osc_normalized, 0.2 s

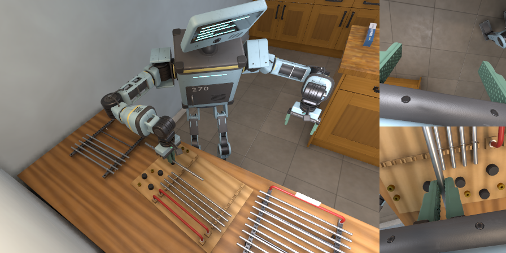R 510 -223 959, 1 0 -100, 75 -66 1, 9. L 399 402 980, -1 0 -100, -64 -76 1, 110. Base. Camera 1094 -106 1754, -70 -2 -71, 5 100 -8

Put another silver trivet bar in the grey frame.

[-0.205, -0.294, 0.008, -0.003, 0.001, 0.024, 1.00, 0.000, 0.000, 0.000, 0.000, 0.000, 0.000, -1.00, 0.000, 0.000, 0.000]
